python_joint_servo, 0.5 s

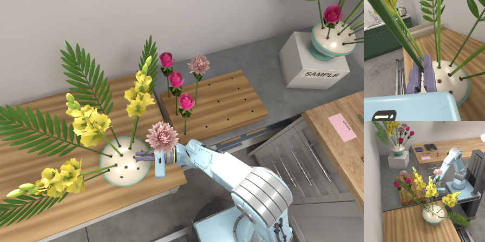R joints -38 25 -17 128 -22 -94 -126, 471 336 1056, 31 95 3, 95 -31 1, 5. Torso joints 451. Base. Camera 269 315 1793, 34 -20 -92, -36 -93 7
arm.servo_j([-0.659, 0.430, -0.303, 2.240, -0.385, -1.645, -2.199])
arm.gripper.move(0.005)
torso.move(0.451)
base.move(0.000, 0.000, 0.000)

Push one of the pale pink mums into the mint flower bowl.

arm.servo_j([-0.618, 0.500, -0.292, 2.182, -0.376, -1.690, -2.185])
arm.gripper.move(0.008)
